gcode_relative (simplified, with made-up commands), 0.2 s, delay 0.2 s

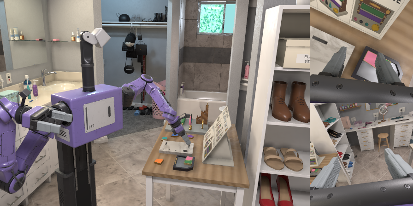R 351 -352 481, 82 55 -18, 55 -83 -2, 94. L 360 496 125, 42 38 -83, 67 -74 0, 62. Base. Camera 1124 -835 809, -59 76 -28, 79 61 1

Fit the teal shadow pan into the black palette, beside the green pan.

T2 G91 G1 X-22.1 Y29.5 Z-2.7 A0.7 B-0.5 C7.9 S62.1
